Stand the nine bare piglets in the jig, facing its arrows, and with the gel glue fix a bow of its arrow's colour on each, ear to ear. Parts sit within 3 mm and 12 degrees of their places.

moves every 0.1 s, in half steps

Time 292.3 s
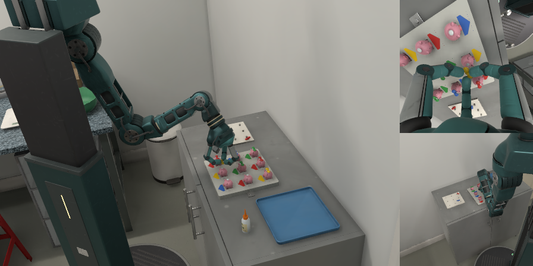C532 R497719544499600500426500568012t500486636i513507636m488507636e422682556

R499516494495512509500
R499520496495512509500
R501520496497508505500
R502516498
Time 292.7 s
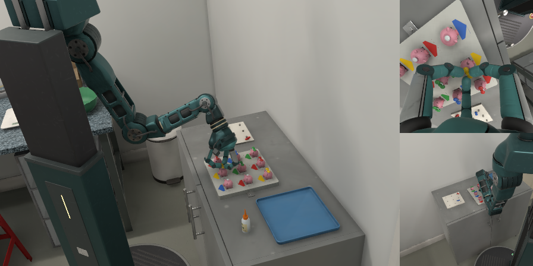C532 R497723543494600497431498573012t500486636i513507636m488507636e424681556

R500512500
R498508500
R498506500
R500504500
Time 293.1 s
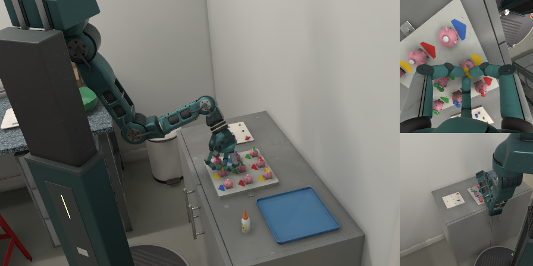C532 R497725543494600497431499573012t500486636i513507636m488507636e424682556

hold
hold
hold
Ri498499499m501500500
Rt500501500i499500500
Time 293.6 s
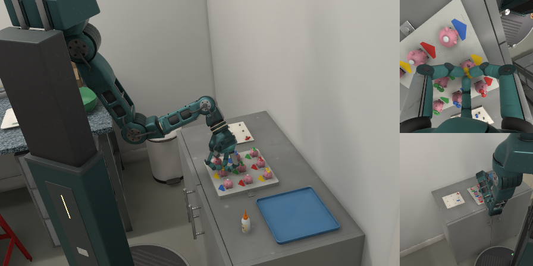C532 R497725543494600497431499573012t500486636i513507636m488507637e424682556

Rt500499500i501500500m499501500
Rt500498500i502501500m498501500
Rt500497500i503501500m497502500
Rt500496500i503502500m497502500
Ri502501500m497502500
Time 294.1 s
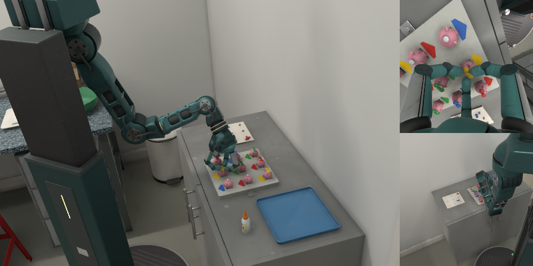C532 R497725543494600497431499573018t500483636i516509637m486508637e424682556

hold
hold
hold
R500486500
R501472506500504500500
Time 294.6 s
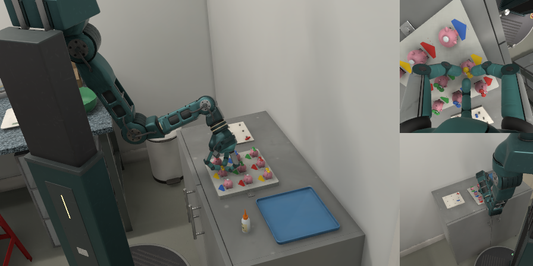C532 R497724543494600497431499573021t500481636i516509637m484509637e424681556

R505464536500510500500
R507464570500516498500
R511474597502522498500
R513486613502524498500
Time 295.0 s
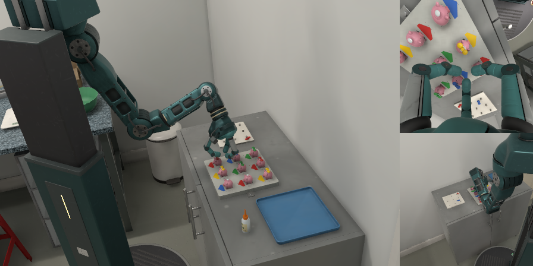C532 R498717556496600498440499580021t500481636i516509637m484509637e429680561

R514494621502526498500
R514498621501526496500
R514500621501524496500
R514502619503524495500
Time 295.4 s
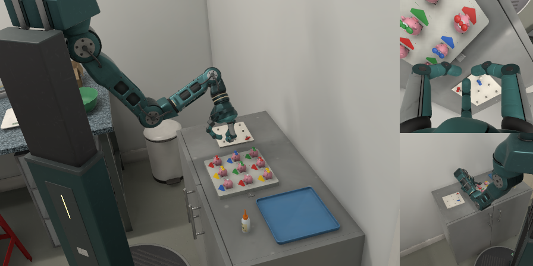C532 R502716582498600499456500590021t500481636i516509637m484509637e436674572

R515506609504524497500
R513510595502520498500
R509514565502514498500
R503516536502510498500
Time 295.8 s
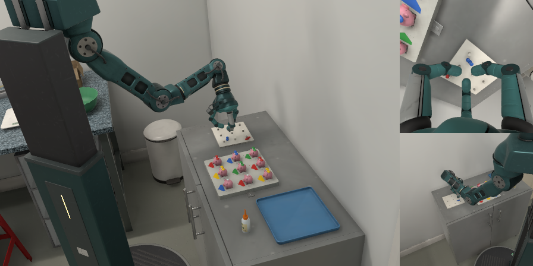C532 R504718602500600499469501595021t500481636i516509637m484509637e443667584

R500510512
R500502502
hold
hold
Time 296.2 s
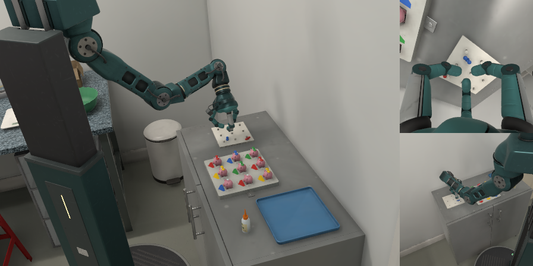C532 R504720603501600500471500596021t500481636i516509637m484509637e443666585

R500514502500496500500
R502528502500494500500
R500544502500494500500
R500552500500494500500
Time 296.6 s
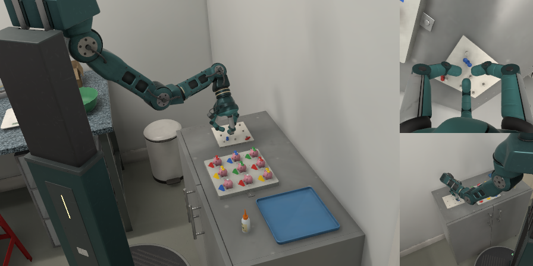C532 R504725604500600500468500595021t500481636i516509637m484509637e443666585

R500546500
R500532502
R500522502
R500518500
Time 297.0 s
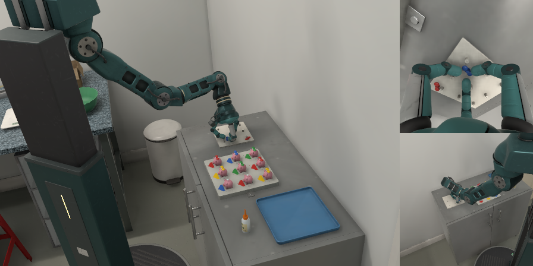C532 R504733604500600500466500594021t500481636i516509637m484509637e444666585

R500510500
hold
hold
Rt500503500i498499500m502499500
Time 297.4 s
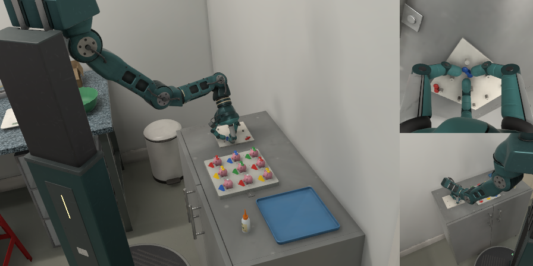C532 R505734604501600500467500594021t500481636i516509636m484509636e444666585

Rt500505500i496498500m504498500
hold
R498504498t500504501i496498501m504498501
Rt500503501i496498501m504498501
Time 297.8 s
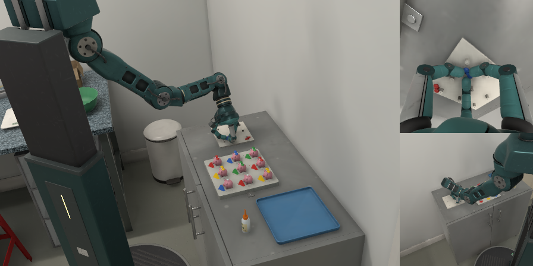C532 R505734604501600500467500594012t500487637i513507637m487507637e444666585

Rt500499499i499499499m501499499
Rt500500498i498499497m502499497
hold
Ri498499499m501499499
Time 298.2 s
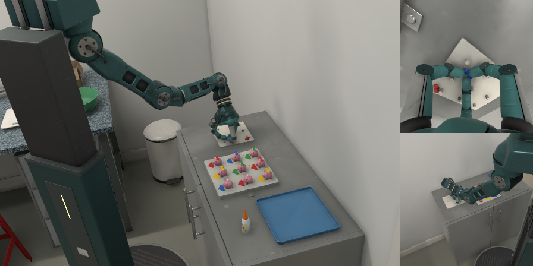C532 R505734604500600500467500594012t500486635i513508635m488507635e444666585

hold
hold
R498494498
R498484498
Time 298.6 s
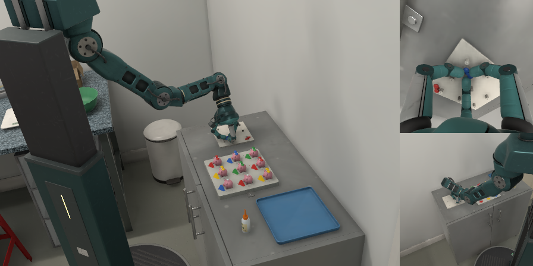C532 R504733604500600500467500594012t500486635i513508636m488507636e444666585

R500468498500496500500
R499454494500494500500
R499436476500490500500
R498430454500488500500
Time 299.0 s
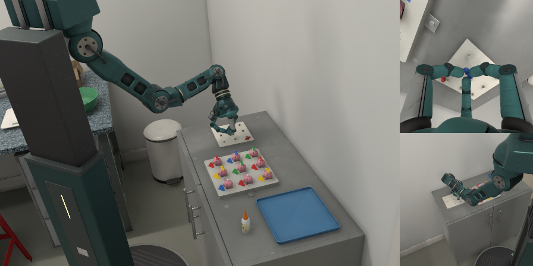C532 R504722601501600500461500592012t500486635i513508636m488507636e442668583

R498442424500486500500
R497464402500484500500i498498498
R495484388500484502500
R495496386500484502500
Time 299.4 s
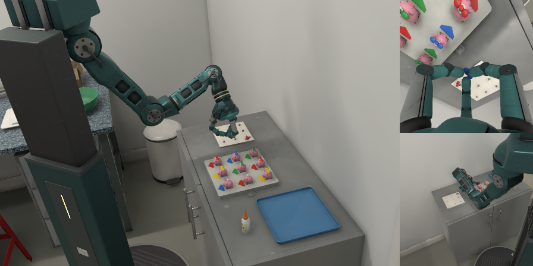C532 R503715580500600501451499587012t500486635i513508636m488507636e437674572

R495502388498484500500
R495502390498484498500i498498499
R495500388498486498500i498498499
R495500388500486500500
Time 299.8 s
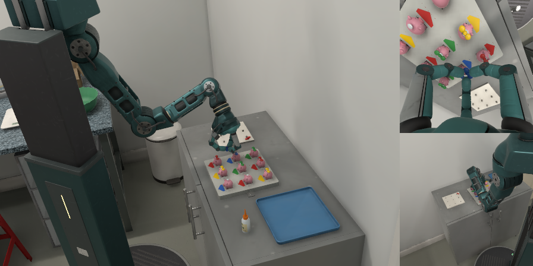C532 R502715556500600501442500581012t500486635i513508636m488507636e431679561

R495502388500484500500i498498498
R495504390498484500500i498498498
R495508402498486500500i498498498
R497512418500488498500i498498498
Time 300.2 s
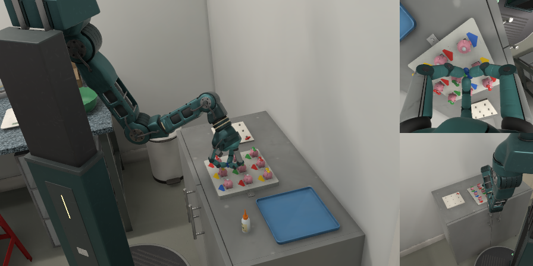C532 R502717534500600501433499574012t500486635i513508636m488507636e428680553

R498516444500492498500
R498516470498494500500
R499510490
hold
